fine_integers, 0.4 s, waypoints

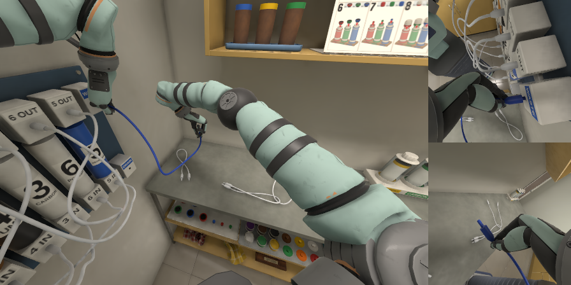R 565 -188 1166, -4 2 -100, -37 -93 0, 0, tips 13 35 105, 14 45 106, 6 38 52. L 537 73 1351, 72 10 -69, 69 -24 68, 0, tips 8 -35 103, 18 -43 106, 3 -41 105. Base. Head -24 36. Camera 86 -39 1509, 72 -33 -61, -41 -91 1
56504,-18824,116579,-30763,5853,660,0,1302,3465,10508,1366,4518,10598,558,3776,5204,53743,7325,135110,19830,16187,9339,0,762,-3517,10348,1801,-4280,10572,332,-4071,10535,0,0,0,-4194,6266

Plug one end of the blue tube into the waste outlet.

56116,-19181,116647,-30725,5845,632,1,1404,4916,9988,1667,2878,9994,552,3781,5239,54965,8669,134997,19730,16207,9370,0,2113,-7953,6672,1230,-609,7776,520,-2253,9268,-3,-5,-1,-4194,6268
